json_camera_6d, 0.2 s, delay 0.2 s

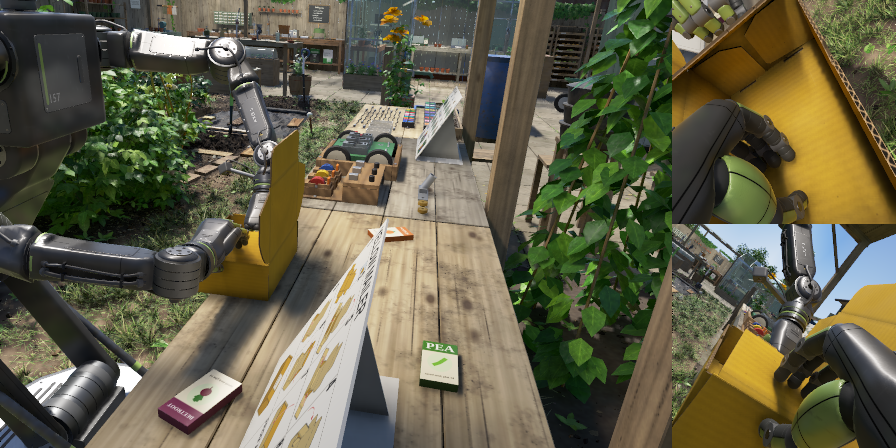R -219 58 980, 8 42 91, 15 -90 40, 37, tips 15 22 124, 21 73 125, 4 75 125, -13 70 122, -28 73 109. L -181 67 1151, -6 93 37, 4 -37 93, 29, tips 16 -26 124, 21 -69 125, 4 -71 125, -13 -72 122, -27 -75 109. Base. Camera 514, 5 -93 -37
{"right": {"position": [-0.219, 0.058, 0.980], "rotation": [-0.985, -0.106, 0.138, 0.153, -0.903, 0.402], "gripper": 0.037, "thumb": [0.015, 0.022, 0.124], "index": [0.021, 0.073, 0.125], "middle": [0.004, 0.075, 0.125], "ring": [-0.013, 0.070, 0.122], "little": [-0.028, 0.073, 0.109]}, "left": {"position": [-0.181, 0.067, 1.151], "rotation": [-0.997, -0.071, 0.014, 0.039, -0.369, 0.929], "gripper": 0.029, "thumb": [0.016, -0.026, 0.124], "index": [0.021, -0.069, 0.125], "middle": [0.004, -0.071, 0.125], "ring": [-0.013, -0.072, 0.122], "little": [-0.027, -0.075, 0.109]}, "base": [0.000, 0.000, 0.000]}

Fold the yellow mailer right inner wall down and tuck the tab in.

{"right": {"position": [-0.220, 0.071, 0.978], "rotation": [-0.985, -0.103, 0.140, 0.142, -0.943, 0.303], "gripper": 0.009, "thumb": [0.017, 0.047, 0.117], "index": [0.021, 0.059, 0.122], "middle": [0.004, 0.066, 0.123], "ring": [-0.013, 0.070, 0.122], "little": [-0.028, 0.073, 0.109]}, "left": {"position": [-0.182, 0.076, 1.158], "rotation": [-0.998, -0.069, 0.013, 0.038, -0.375, 0.926], "gripper": 0.034, "thumb": [0.015, -0.023, 0.124], "index": [0.021, -0.071, 0.125], "middle": [0.004, -0.072, 0.125], "ring": [-0.013, -0.073, 0.122], "little": [-0.027, -0.075, 0.109]}, "base": [0.000, 0.000, 0.000]}
